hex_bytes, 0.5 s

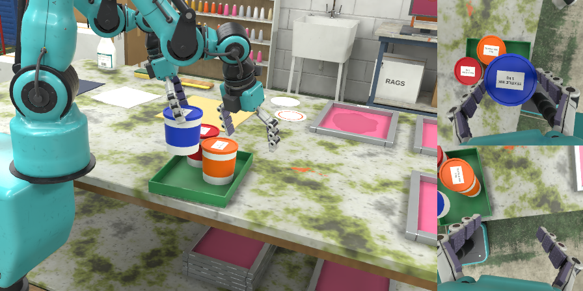R 99 416 980, 24 93 27, 75 -1 -66, 116. L -72 414 1139, 35 94 -1, -2 0 -100, 104. Camera 634, 2 40 91, 100 -5 0

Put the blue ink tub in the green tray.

80080080080080080000068F7F0BD980D7E98052F8
